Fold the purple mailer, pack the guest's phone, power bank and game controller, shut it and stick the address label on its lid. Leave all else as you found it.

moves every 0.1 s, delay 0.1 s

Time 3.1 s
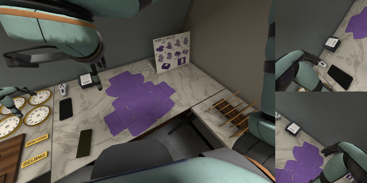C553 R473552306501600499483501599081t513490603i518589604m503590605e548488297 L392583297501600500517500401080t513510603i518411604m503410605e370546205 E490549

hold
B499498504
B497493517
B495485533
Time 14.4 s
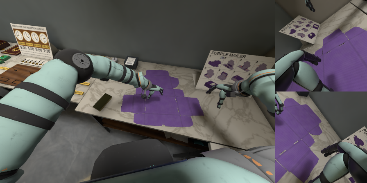C553 R601601316499598482504518598081t513490603i518589604m503590605e630580238 L530629339506600498404505471080t513510603i518411604m503410605e462539301 E490549

L495497503503502505500
hold
hold
hold
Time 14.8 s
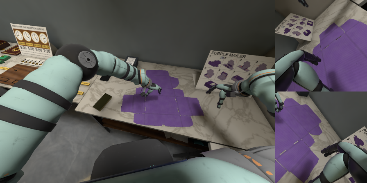C553 R601601316499598482504518598081t513490603i518589604m503590605e630580238 L529629341500600501403500474080t513510603i518411604m503410605e464537300 E490549

hold
L499498499
L498497498
hold
L499498498
hold
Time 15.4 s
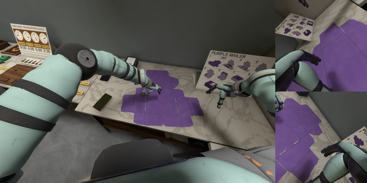C553 R601601316499598482504518598081t513490603i518589604m503590605e630580238 L528628341500600501403500474080t513510603i518411604m503410605e464537300 E490549

hold
Lt504498501i500498499
Lt528480501i501489495m500493499
Lt548454491i502481490m500483496
Lt546432474i504472480m500468486
Lt515424461m500470483
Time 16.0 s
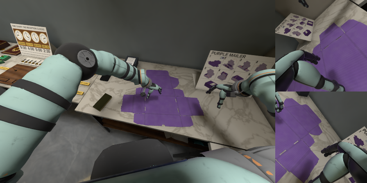C553 R601601316499598482504518598081t513490603i518589604m503590605e630580238 L528628341500600501403500474073t550484602i519398598m503399603e464537300 E490549

Lt489441466m500483490
Lm500492493
Lt487487493i501499499m500499499
Lt494500503i502502501m500521513
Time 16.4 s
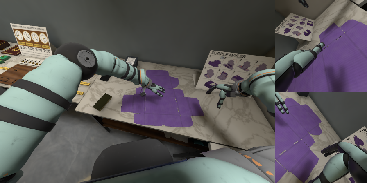C553 R601601316499598482504518598081t513490603i518589604m503590605e630580238 L528628341500600501403500474024t552416564i522384587m503374589e464537300 E490549

Lt493509511i502511509m501568512
Lt487514514i502519513m501588479
Lt481516511m501568454
Lt484511507i501509505
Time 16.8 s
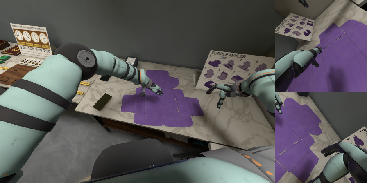C553 R601601316499598482504518598081t513490603i518589604m503590605e630580238 L528629341500600501403500474000t543422574i523396597m504438601e464537300 E490549

Lt490505502
Lt497503500i501500500
Li500501500m500499495
Rt504502501i500502499 Lt500502500i500500499
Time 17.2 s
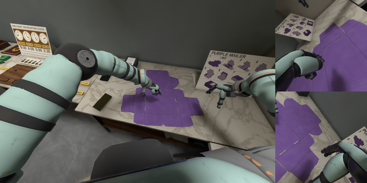C553 R601601316499598482504518598081t513490603i518589604m503590605e630580238 L528628341500600501403500474000t528432579i524407603m505467558e464537300 E490549

Rt528520501i501508497m500507499 Lt500502500i500500499
Rt548546491i503521487m500517496 Li500500499
Rt546568474i504529480m500529488 Li500498498
Rt515576461i504524480m500527486 Li500497498
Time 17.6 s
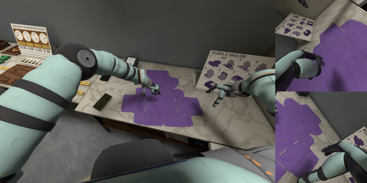C553 R601601316499598482504518598073t550516602i519600599m503601603e630580238 L528628341500600501403500474000t528434579i524411604m505466554e464537300 E490549

Rt489559466i502514487m500522485 Li501496498
Li501496498
Rt487513493i501500500m500504496 Li501496498
Rt494500504i501497503m500481513
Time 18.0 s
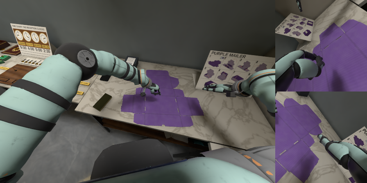C553 R601601316499598482504518598028t554582565i522618585m503627588e630580238 L528628341500600501403500474000t528435579i524411604m505466554e464537300 E490549

Rt493491511i502487510m501432515
Rt487486514i502483512m501410483 Li500497498
Rt481484510i502484510m501430452 Li500497498
Rt485489506i501488506 Li500497498
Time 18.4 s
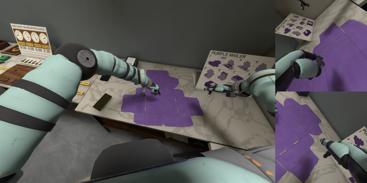C553 R601601316499598482504518598000t543578574i524605596m504564602e630580238 L528628341500600501403500474000t528435579i524411604m505466554e464537300 E490549

Rt490494502i500495502 Li501497498
Rt496497500i500498500m500500493 Li501496498
Rt500498501i500501499
R499509492t500498500i500502498 L500507498
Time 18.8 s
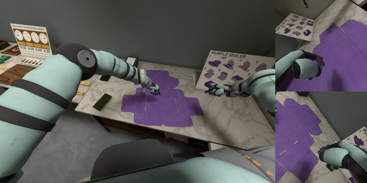C553 R601601316499598482504518598000t527567579i524590604m504534554e630580238 L528628341500600501403500474000t528435579i524411604m505466554e464537300 E490549

R499528480 L500524498i500497498e500525501
R498540473 L500535499i500497498e499540502
R497543471 L500537499501500500500i500497498e500542499
R498544471i501503498 L499532499i500497498e501536497
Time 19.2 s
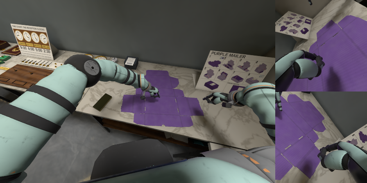C553 R601615307499598483504517598000t527566579i523589604m504534554e619595223 L529641341500600501403500474000t528435579i524411604m505466554e463551301 E490549

R498544471i501503498 L499520499i501497498e501524497
R498544471i501503498 L499512499i501497498e501516498
R498544471 L499510499i501496498e501514497
R498533477i500503498 L500510499e501514497
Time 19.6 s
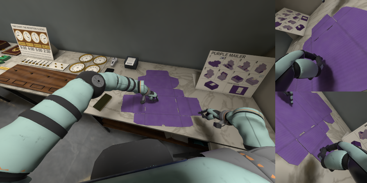C553 R600636295499598483504517598000t527565580i524589604m504534554e600605206 L529650341500600501403500474000t528435579i524411604m505466554e464560300 E490549

R499514489i500503498 L500510499e502514497
Ri500503498 L499508499i500497498e501511497
Ri500503498 L499507499i500497498
R500499501i501503498 Li500498498
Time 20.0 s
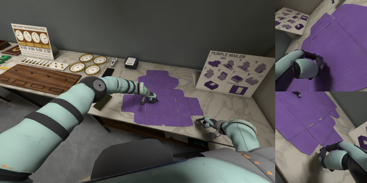C553 R600642291499598483504517598000t527565580i524589604m504534554e597605204 L529653342501600502404502474000t528435579i524409603m505466554e463564300 E490549

Ri501503498 Li500498497
Ri501504498
Li499499497
Li499500498
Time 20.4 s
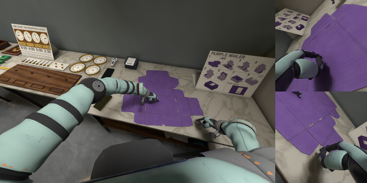C553 R600643291499598483504517598000t527565580i524589604m504534554e597605204 L529653342503600502404503474000t528435579i525407601m505466554e463565300 E490549

R501499501 Li499501499
Ri500503498
Ri500503498
Ri500503498 Li499501501
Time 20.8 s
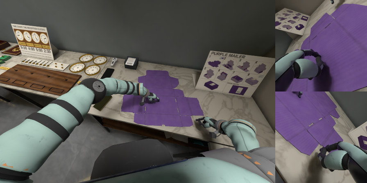C553 R601643291499598483504518598000t527565580i524589604m504534554e597605204 L529653342502600502403503474000t528435579i525407599m505466554e463565300 E490549

Ri500503498 Li499501502
R499501500i500503498 Li499502502
R499511500i501503498 L500505499i499502502
R499521500i501504498 L500506499i499502502
R499518500 L500508499
